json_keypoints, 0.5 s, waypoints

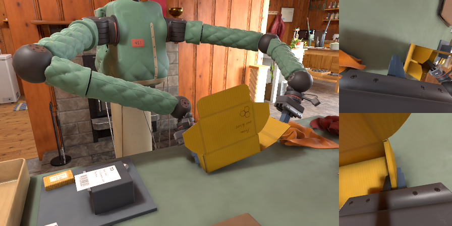R 769 -82 26, 60 4 -80, -23 -95 -21, 9. L 852 242 102, 12 -56 -82, -19 -82 54, 0. Base. Camera 1364 -546 470, -82 47 -33, 50 87 -1
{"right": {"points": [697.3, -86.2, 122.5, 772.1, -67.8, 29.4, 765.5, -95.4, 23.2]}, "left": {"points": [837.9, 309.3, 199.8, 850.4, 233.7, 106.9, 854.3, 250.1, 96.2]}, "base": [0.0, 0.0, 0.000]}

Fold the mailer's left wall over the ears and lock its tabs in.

{"right": {"points": [701.9, -62.7, 120.8, 773.0, -67.2, 23.7, 768.4, -86.6, 23.2]}, "left": {"points": [832.3, 280.0, 194.2, 836.4, 169.9, 127.8, 853.2, 243.2, 72.7]}, "base": [0.0, -0.1, 0.000]}
